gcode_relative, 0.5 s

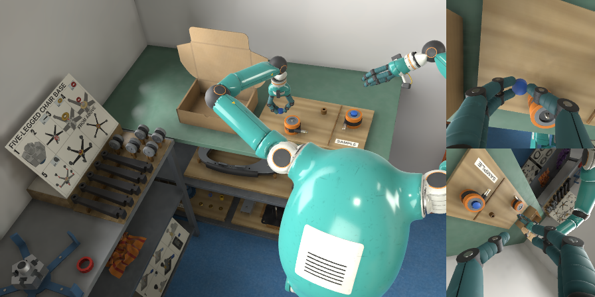R 472 82 293, -22 76 -61, -70 31 64, 36, tips 0 -27 146, 12 26 146, -12 26 147. L 435 423 77, 1 -1 -100, 28 -96 1, 17, tips 0 18 145, 12 -16 146, -12 -16 146. Base. Camera -856 -173 1431, 55 39 -74, 46 -88 -12

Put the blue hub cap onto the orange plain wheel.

T1 G91 G1 X0.0 Y0.0 Z0.0 A0.0 B0.0 C0.0 S36.7
T2 G91 G1 X-35.9 Y-55.8 Z20.0 A0.0 B0.0 C0.0 S2.2
